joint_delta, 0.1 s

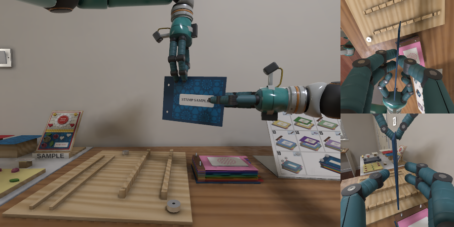R joints 90 2 -4 40 100 -77 10, 581 201 218, -21 98 0, 98 21 1, 25, tips 0 -22 145, 12 21 147, -12 21 147. L joints 125 72 -79 74 -72 105 46, 559 293 281, -3 -2 -100, 97 22 -4, 0, tips 0 8 145, 12 -7 146, -12 -7 147. Torso joints 400. Base. Head 36 4. Camera 167 51 214, 81 58 -7, 58 -81 0

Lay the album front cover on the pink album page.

R496501499510499500505499t500500500i500500500m500500500 L501502500504501500503500t500488494i500509496m500511495 B500501500
